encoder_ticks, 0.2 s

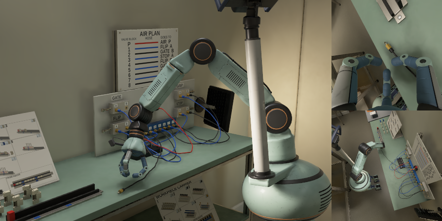R joints -36 37 100 45 39 66, 342 431 54, -22 48 -85, 34 -78 -53, 24, tips 0 -20 133, 17 10 133, -17 10 132. Torso joints 275. Base. Camera -790 1548 659, 63 -74 -21, -76 -65 1
1633,2464,3183,2560,2495,2804,24,0,-20,133,17,10,133,-17,10,132,275,0,0,2048

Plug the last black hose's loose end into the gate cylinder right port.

1633,2464,3183,2560,2496,2804,23,0,-20,133,17,10,133,-17,10,132,275,0,0,2048
